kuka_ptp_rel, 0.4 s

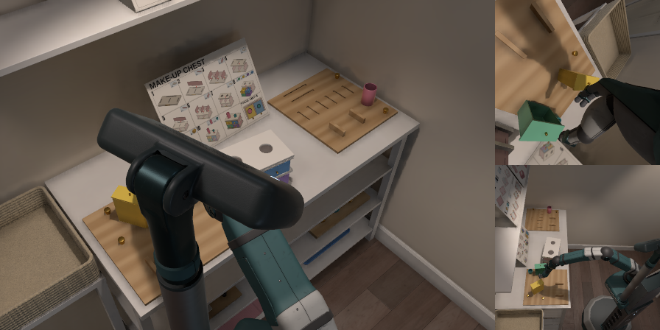R joints -63 50 70 29 -91, 419 619 967, 72 9 -68, -57 63 -53, 66, tips 15 6 124, 21 87 125, 4 88 125. Torso joints 653. Base. Camera -277 -28 1980, 61 32 -73, 47 -88 0

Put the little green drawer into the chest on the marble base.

PTP_REL {A1 3.26, A2 7.17, A3 -11.28, A4 10.35, A5 -11.76}
GRIP(65.5)
